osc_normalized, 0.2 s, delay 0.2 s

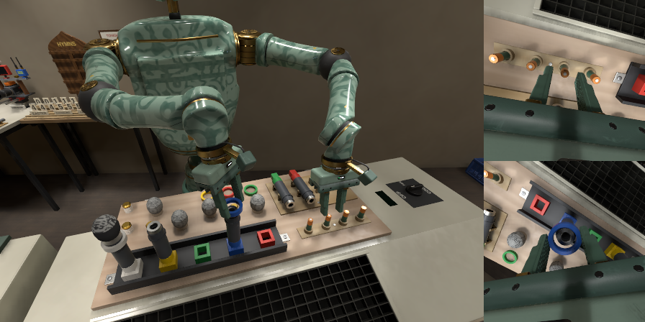R 569 61 170, 15 15 -98, 71 -71 0, 46. L 565 329 75, 21 0 -98, 1 -100 0, 34. Base. Camera 902 18 523, -80 17 -58, 23 97 -4

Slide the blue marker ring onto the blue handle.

[0.002, 0.001, -0.029, 0.000, 0.000, 0.000, 0.35, 0.000, 0.000, 0.000, 0.000, 0.000, 0.000, 0.37, 0.000, 0.000, 0.000]
